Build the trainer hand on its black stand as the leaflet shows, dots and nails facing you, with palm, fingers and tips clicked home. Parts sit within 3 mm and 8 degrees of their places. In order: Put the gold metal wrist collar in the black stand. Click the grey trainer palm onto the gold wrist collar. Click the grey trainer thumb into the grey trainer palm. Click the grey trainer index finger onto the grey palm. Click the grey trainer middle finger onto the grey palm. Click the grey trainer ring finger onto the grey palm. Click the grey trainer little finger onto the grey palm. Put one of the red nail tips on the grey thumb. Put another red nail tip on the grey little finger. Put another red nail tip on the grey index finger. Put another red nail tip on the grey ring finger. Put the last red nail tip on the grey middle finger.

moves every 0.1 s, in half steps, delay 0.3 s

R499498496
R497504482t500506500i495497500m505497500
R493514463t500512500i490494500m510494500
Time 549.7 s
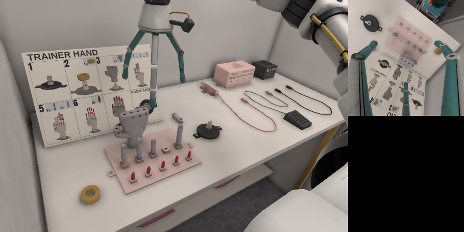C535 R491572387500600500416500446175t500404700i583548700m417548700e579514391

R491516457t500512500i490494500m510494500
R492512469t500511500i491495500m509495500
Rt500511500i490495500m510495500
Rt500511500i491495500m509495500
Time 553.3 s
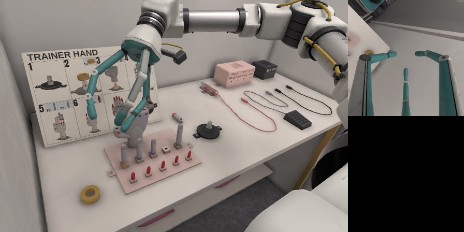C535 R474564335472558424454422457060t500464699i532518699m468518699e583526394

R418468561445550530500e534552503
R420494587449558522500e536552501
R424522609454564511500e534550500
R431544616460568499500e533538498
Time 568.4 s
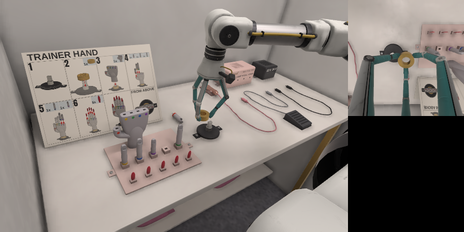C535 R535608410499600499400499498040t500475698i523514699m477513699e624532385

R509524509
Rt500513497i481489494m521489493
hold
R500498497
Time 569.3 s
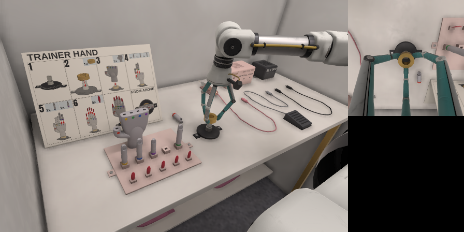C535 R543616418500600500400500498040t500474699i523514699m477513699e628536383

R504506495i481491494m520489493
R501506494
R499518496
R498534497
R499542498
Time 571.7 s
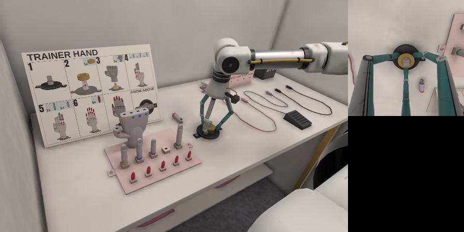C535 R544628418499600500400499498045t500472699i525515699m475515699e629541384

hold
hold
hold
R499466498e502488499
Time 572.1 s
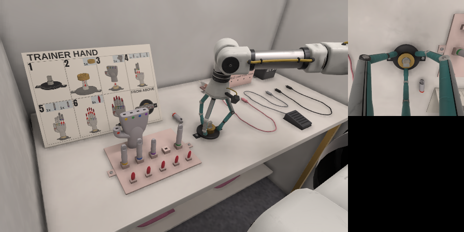C535 R544628418499600500400499498061t500463700i532519699m468519699e629541384

R496436495e505476496
R480410490e494470502
R460402479t500498500i502501501m499501500e483464507
R429410467503500500500e455464520
R404422456504500502500t500499500i501500500e440466526
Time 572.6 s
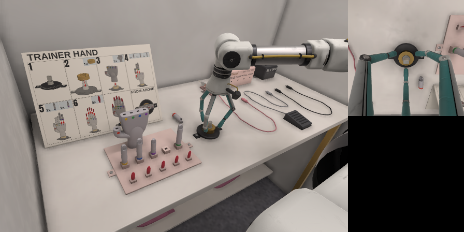C535 R543623418499600501400499498061t500463700i532519699m468519699e629539383

R385434447504500502500e422468532
R377440443504500502500e412464532
R373444444504500502500
R373446444505500504500
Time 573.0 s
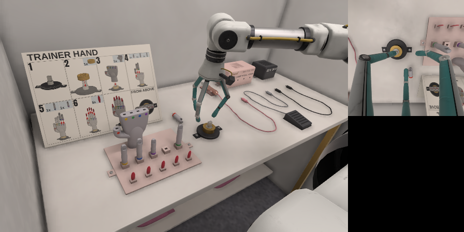C535 R532609413498600502400498498064t500462700i533519700m467519699e623533386

R373446444505500504500
R375446442505500504500e390466515
R373446441505500504500e385462509
R375450442e384462503
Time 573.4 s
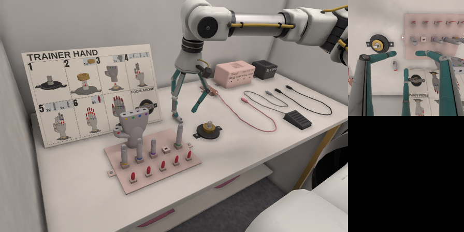C535 R512600405497600505400497498064t500462700i533519699m467519699e607527391

R377458443505500504500
R388472448
R419500462504500502500
R452524475
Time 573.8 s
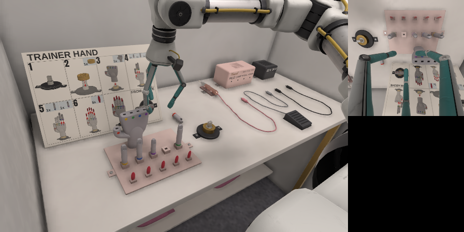C535 R491592397496600507400496498064t500462700i533519699m467519699e588521393

R481528487
R494518495
hold
hold
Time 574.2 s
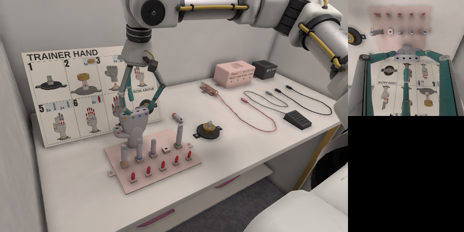C535 R479592391495599509400496498064t500462700i533519699m467519699e574519392

hold
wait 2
R499520496
R499546496
R500572497e500532507
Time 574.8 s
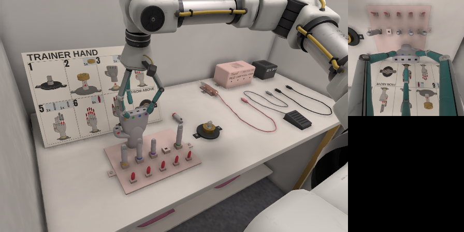C535 R478594391495599509400495498064t500462700i533519699m467519699e573520393

R499586498
R500596497
R499596498
R499590498
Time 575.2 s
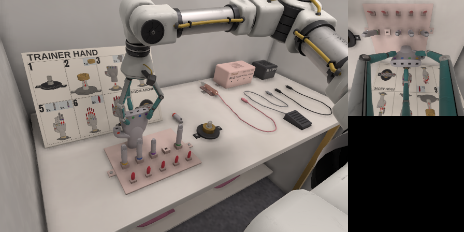C535 R478602391495599509400495498064t500462700i533519699m467519699e573523393

R497578502
R493560510
R487544517t500503500i498499500m502498500
R489528515t500509500i493496500m507496500
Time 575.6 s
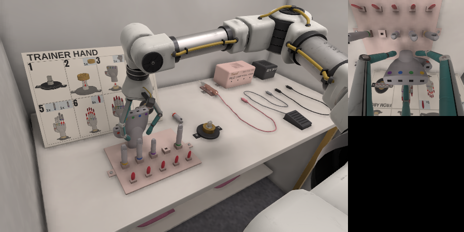C535 R478617391495599509400495498064t500462700i533519699m467519699e572531395

R491514509t500512500i490494500m510494500
R495504504t500513500i490494500m510494500
Rt500500499i501500500m510494500
Rt500504499i497498499m501499500
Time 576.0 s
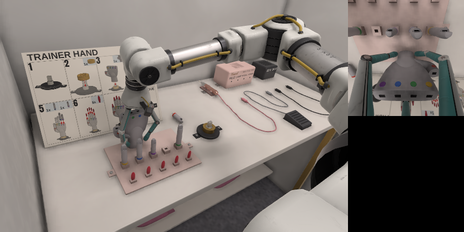C535 R477625394495599509400495498053t500468700i529517700m472517699e570536395

Rt500516495i481489494m513492495
Rt500530491i465480487m527484487
Rt500538486i456473480m536479481
Rt500536487i457471480m529484485
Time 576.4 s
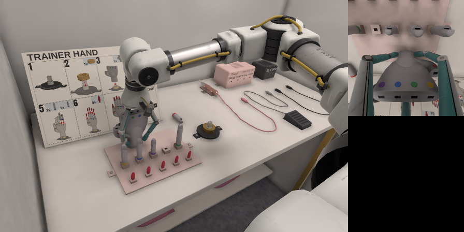C535 R476625394495599509400495498045t500469700i528516700m481511699e570537395

hold
Ri459469480
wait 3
Ri459468480
hold
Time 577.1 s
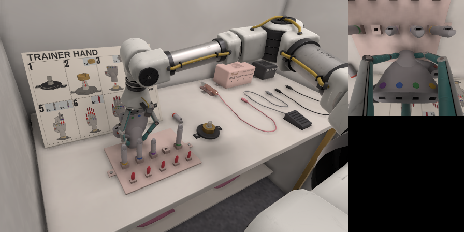C535 R477625394495599509400495497035t500472698i525518699m489506696e570537395

Ri460467480
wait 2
R496480498e504486499
R498462497i460466480m528485486
R499440498
R507428500
R535432511t500534488i461466480m527485486
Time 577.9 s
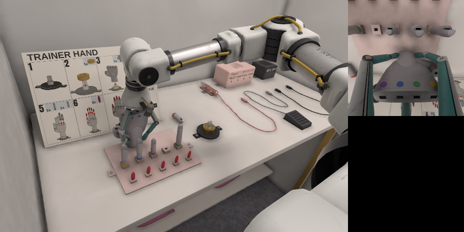C535 R476625394495599509400495497034t500472698i526517699m490507696e570536395

R569444524
R600458536e609484500
R616470542e621492497
R623478544500498500500m525485487e626496490
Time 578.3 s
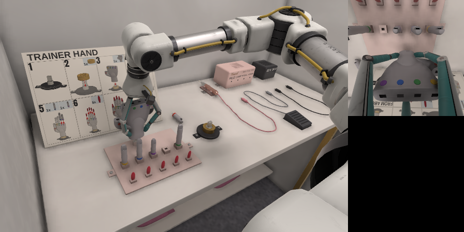C535 R479615395495599509400495497034t500472698i527517699m490507695e572531395

R625484543e627504485
R626484545e627504478
R626482545
R626482545
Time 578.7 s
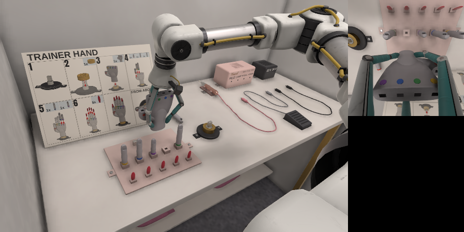C535 R497611402494599509400494497034t500472698i527517699m491507695e591529394

R626484545
R623484544t500534489i460465479m524486488
R619486542500498500500
R606490537
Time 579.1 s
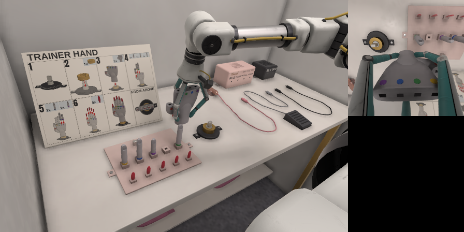C535 R518608410494599509400494496034t500472698i527517699m491507695e611530390

R588500530e567512464
R560518521
R534532510
R515530504m523487489
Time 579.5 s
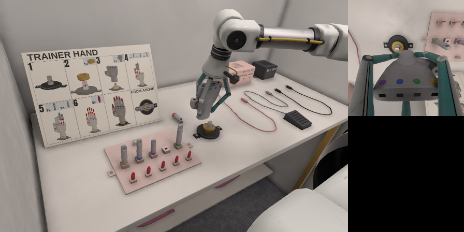C535 R537607417493599509400494496034t500472698i527517699m490507695e628533383

hold
hold
hold
hold
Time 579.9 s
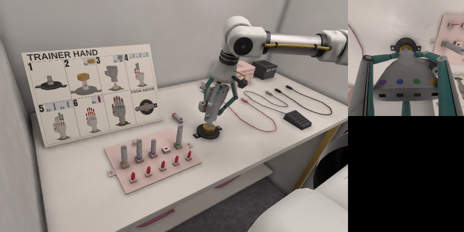C535 R543612420494599509400494496035t500472698i527517699m490507695e633535380

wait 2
R499500498493504497500t501534489i461464479m522487490
R498502501489508495500
R498504501489508495500
R498502501
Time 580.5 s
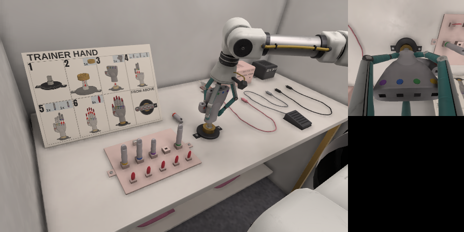C535 R543612420494599509400494496035t500472698i527517699m490507695e633536380

R499506498
R500510497m521488490
R500518497
R500522497
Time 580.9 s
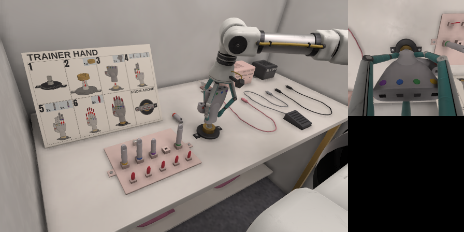C535 R543613420496600504400496500035t500472698i527516699m490507695e631535382

R500522497
R498522497t501534489i460464478m520488491
R498522497
R500522497
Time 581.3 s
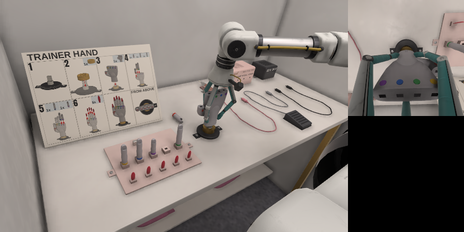C535 R543617420496600504400496500035t500472698i527516699m490507695e630536382

R500522497
R500528497
R500530497t501534489i461463478m519489491
Rt500535488i456474481m527483486
